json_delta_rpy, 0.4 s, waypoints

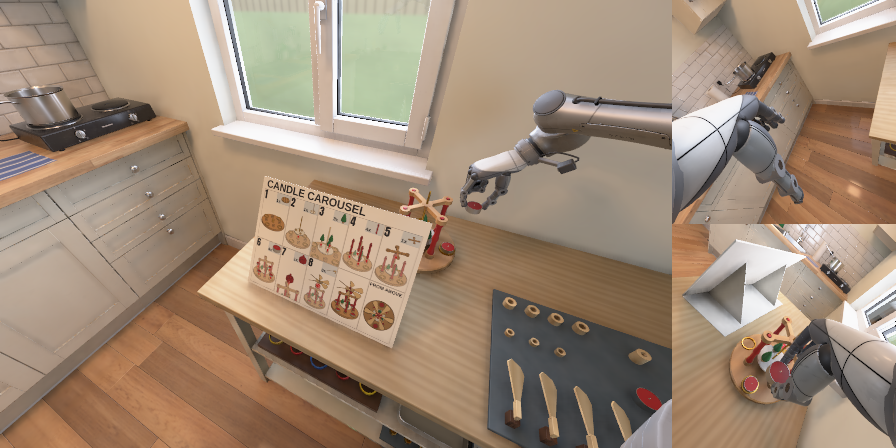R 618 -464 979, 0 3 -100, 38 92 3, 20, tips 14 25 134, 17 74 135, 7 48 68, -11 46 60. L 455 480 1227, 0 0 -100, -97 -26 0, 104, tips 9 10 133, 25 -112 135, 6 -113 135, -11 -113 131. Base. Camera 137 -14 1387, 74 -12 -66, -16 -99 0

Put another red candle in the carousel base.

{"right": {"position": {"x": 112.2, "y": 39.9, "z": 7.2}, "rotation": {"roll": -0.3, "pitch": -0.2, "yaw": -8.6}, "grip": 0.04, "thumb": {"thumb_x": 1.0, "thumb_y": 8.1, "thumb_z": -0.8}, "index": {"index_x": 0.7, "index_y": -6.8, "index_z": -1.0}, "middle": {"middle_x": 0.0, "middle_y": 0.0, "middle_z": -0.1}, "ring": {"ring_x": 0.0, "ring_y": -0.8, "ring_z": 0.6}}, "left": {"position": {"x": 0.0, "y": 0.2, "z": 0.0}, "rotation": {"roll": -0.1, "pitch": 0.0, "yaw": 0.0}}, "base": {"forward": 0.0, "left": 0.1, "turn_left": 0.0}}
